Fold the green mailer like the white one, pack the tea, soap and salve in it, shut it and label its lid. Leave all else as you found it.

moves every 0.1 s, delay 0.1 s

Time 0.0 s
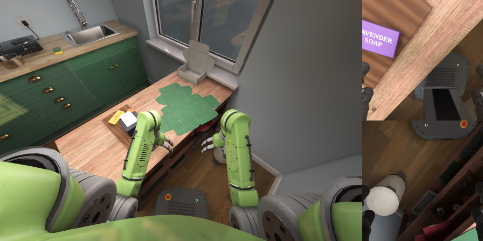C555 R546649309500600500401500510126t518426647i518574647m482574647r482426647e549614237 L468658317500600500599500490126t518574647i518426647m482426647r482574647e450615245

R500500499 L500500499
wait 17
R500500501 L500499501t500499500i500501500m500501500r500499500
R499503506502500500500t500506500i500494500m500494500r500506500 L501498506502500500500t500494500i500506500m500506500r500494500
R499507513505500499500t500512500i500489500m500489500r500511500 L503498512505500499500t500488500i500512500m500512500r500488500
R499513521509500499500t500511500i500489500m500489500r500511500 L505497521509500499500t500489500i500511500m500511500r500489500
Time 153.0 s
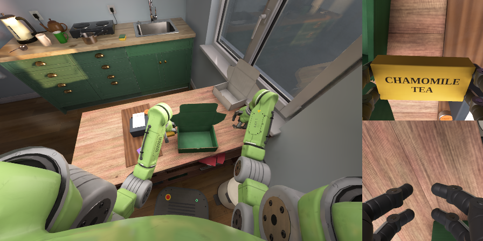C555 R586654353495598519489518402022t519481647i518519647m482519647r482481647e562616273 L480653338494597524403500476109t518563648i518438648m482437648r482562648e457632263

L551499508500507499500
L552499509500508499500
L551499509500508499500
L551499509500507499500
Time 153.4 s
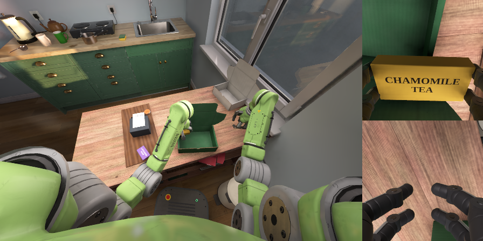C555 R586654353495598519489518402022t519481647i518519647m482519647r482481647e562616273 L503653342496597524401500486109t518563648i518438648m482437648r482562648e467631272

L550499508501507499500
L548500508501506499500
L539501506500504499500
L527502504500503499500
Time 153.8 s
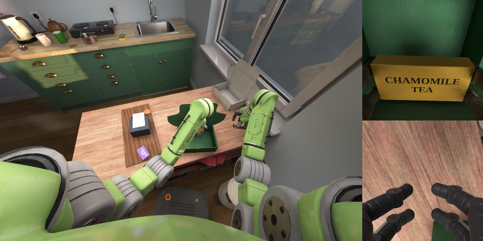C555 R586654353495598519489518402022t519481647i518519647m482519647r482481647e562616273 L523653345498597524400499494109t518563648i518438648m482437648r482562648e478628279

L516501502
hold
hold
hold
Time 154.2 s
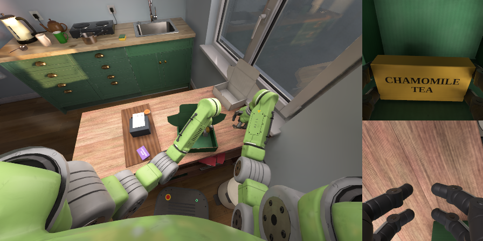C555 R586654353495598519489518402022t519481647i518519647m482519647r482481647e562616273 L527654346499597524400500496109t518563648i518438648m482437648r482562648e480628281

hold
hold
L499499500
L498499500
hold
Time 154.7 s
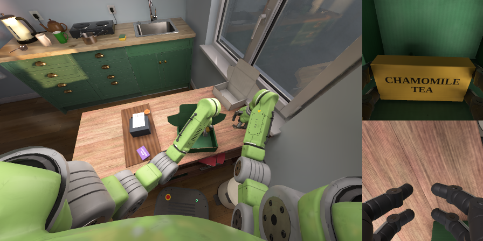C555 R586654353495598519489518402022t519481647i518519647m482519647r482481647e562616273 L527654346499597524400500496109t518563648i518438648m482437648r482562648e480628281

hold
hold
L500506499t500488502i500518502
L500514498
L500524498
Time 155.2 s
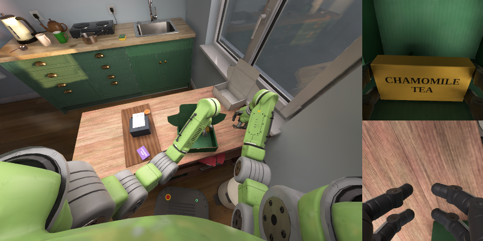C555 R586654353495598519489518402022t519481647i518519647m482519647r482481647e562616273 L527656346499597524400500496109t518563648i518438648m482437648r482562648e480629280

L500532499
L500535499
L500533499
L499527498
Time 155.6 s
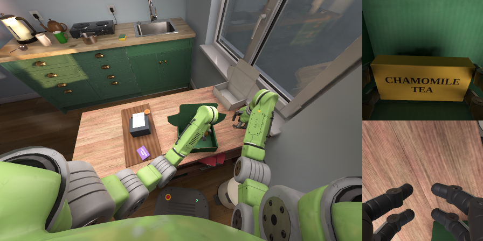C555 R586654353495598519489518402022t519481647i518519647m482519647r482481647e562616273 L527671346499597524400500496109t518563648i518438648m482437648r482562648e477634277

L499520499
L499512499
L499507499t500491502i500513502m500514502r500487502
Lt500497501i500504501m500505501r500496501
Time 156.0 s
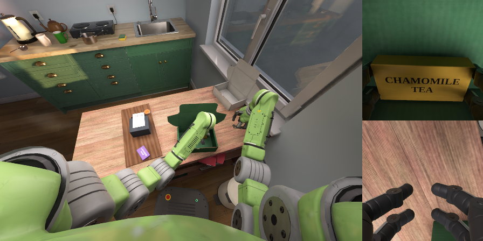C555 R586654353495598519489518402022t519481647i518519647m482519647r482481647e562616273 L527677346499597524400500496109t518563648i518438648m482437648r482562648e476635276

Lt500501500i500499500m500499500r500501500
Lt500501500i500499500m500499500r500501500
Lt500501500i500499500m500499500r500502500
Lt500502500i500498500m500498500
Lt500502500i500498501m500498501r500502501
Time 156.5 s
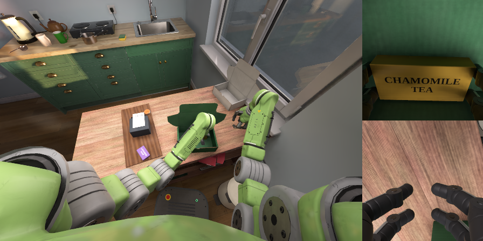C555 R586654353495598519489518402022t519481647i518519647m482519647r482481647e562616273 L527678346499597524400500496116t518566648i518434648m482434648r482565648e476635276

hold
L499498499t500503500i500499500m500499500r500501500
L499493499t500502500i500499499m500499499r500501499
L499485499t500502499i500498498m500498498r500502498
L499473499
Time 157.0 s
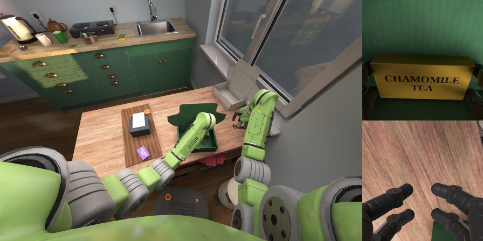C555 R586654353495598519489518402022t519481647i518519647m482519647r482481647e562616273 L527676345499597524400500496121t518569648i518432648m482432648r482567648e476635276

L499464499i500498499r500502499
L499460499
L499461500m500499500
L499470500
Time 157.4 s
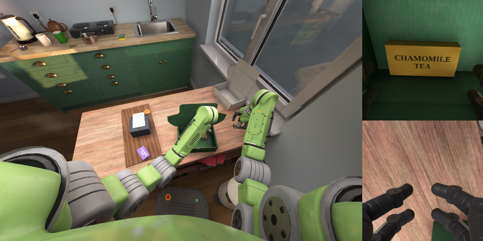C555 R586654353495598519489518402022t519481647i518519647m482519647r482481647e562616273 L527661345500597524400501496123t518570647i518431647m482431647r482569647e479630279

L498480499t500496500i500502500m500503500r500498500
L491490498t500491500i500508500m500509500r500492500
L483496497t500488500i500511500m500512500r500489500
L469499494499499500500t500491500i500511500m500511500r500489500
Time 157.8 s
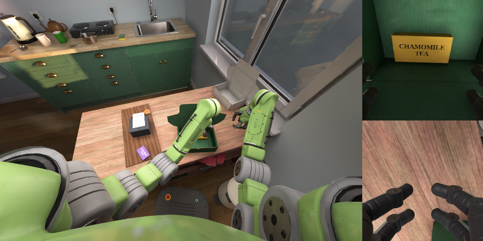C555 R586654353494598519489518402022t519481647i518519647m482519647r482481647e562616273 L525653345499597524400500496111t518563647i518436647m482437647r482564647e478629279

L458500492498498500500t500494500i500511500m500511500r500490500
L451500491498497500500t500496500i500511500m500511500r500489500
L448500490497497500500t500495500i500511500m500511500r500489500
L447500490497497500500t500494500i500511500m500511500r500489500
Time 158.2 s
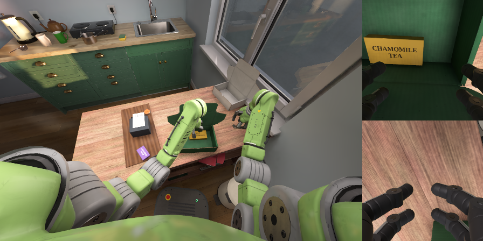C555 R586654353494598519489518402022t519481647i518519647m482519647r482481647e562616273 L507653342499598522400501493089t518555647i518450647m482450647r482550647e467631274

L447500491497497500500t500492500i500504500m500505500r500491500
L447500491497497500500t500492500i500504500m500505500r500496500
L447501490497497500500t500491500i500504500r500497500
L447501490497497501500t500502500m500504500r500496500
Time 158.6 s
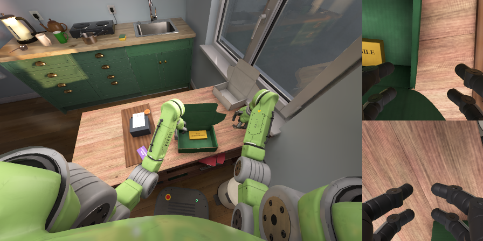C555 R586654353494598519489518402022t519481647i518519647m482519647r482481647e562616273 L483653338500599517401502488070t518544647i518458647m482459647r482541647e457631266

L447500491497497501500t500496499i500512498m500512498r500488498
L448500493497497500500i500501500m500501500r500500499
L451501496497497500500t500494499i500506499m500505499r500496499
L458501506497497500500t500498501i500496501m500495501r500505501
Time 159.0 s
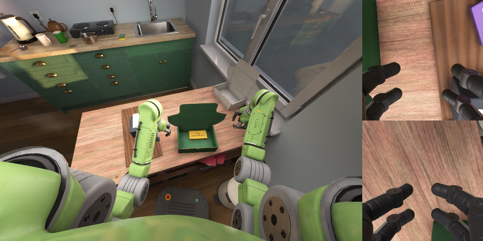C555 R586654353495598519489518402022t519481647i518519647m482519647r482481647e562616273 L461654336500599513401502484060t518540646i518464646m482465646r482536646e452629261

L465500519497497501500
L474500534497497501500i500496500
L481500545497497500500m500498500r500502500
L484499550497497500500
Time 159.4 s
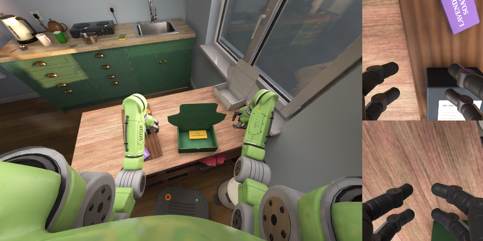C555 R586654353495598519489518402022t519481647i518519647m482519647r482481647e562616273 L450654346500600509402501480062t518539647i518461647m482461647r482539647e450625275

L484498550498497500500t500500499
L484498550499497500500
L484498550499497500500
L484498550498497500500
